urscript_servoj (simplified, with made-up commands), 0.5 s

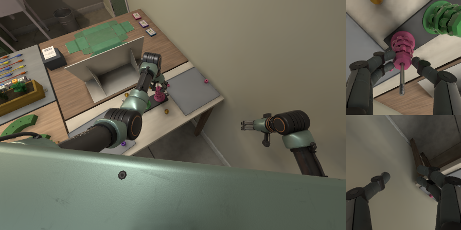R joints -17 35 122 28 -83 -72, 401 -340 171, 30 0 -95, -1 100 0, 48, tips 0 -33 146, 12 32 146, -12 32 147. L joints 35 -10 55 -9 -83 -86, 616 146 115, 11 0 -99, 2 100 0, 29, tips 0 23 146, 12 -22 146, -12 -24 147. Torso joints 875. Base. Camera 115 5 815, 43 5 -90, 10 -99 0
right: servoj([-0.2911, 0.6108, 2.1339, 0.4957, -1.4521, -1.2628])
right: rq_move(158)
right: set_thumb([0.000, -0.033, 0.146])
right: set_index([0.012, 0.032, 0.146])
right: set_middle([-0.012, 0.032, 0.147])
left: servoj([0.6041, -0.1728, 0.9520, -0.1538, -1.4473, -1.4926])
left: rq_move(196)
left: set_thumb([0.000, 0.023, 0.146])
left: set_index([0.012, -0.022, 0.146])
left: set_middle([-0.012, -0.024, 0.147])
set_torso([0.875])
set_base([0.000, 0.000, 0.0000])

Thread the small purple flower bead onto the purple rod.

right: servoj([-0.2928, 0.6124, 2.1356, 0.4962, -1.4511, -1.2610])
right: rq_move(157)
left: servoj([0.5386, -0.1936, 1.1825, -0.1767, -1.6106, -1.5204])
left: rq_move(159)
left: set_thumb([0.000, 0.033, 0.146])
left: set_index([0.012, -0.032, 0.147])
left: set_middle([-0.012, -0.033, 0.147])
set_base([0.000, 0.000, 0.0001])
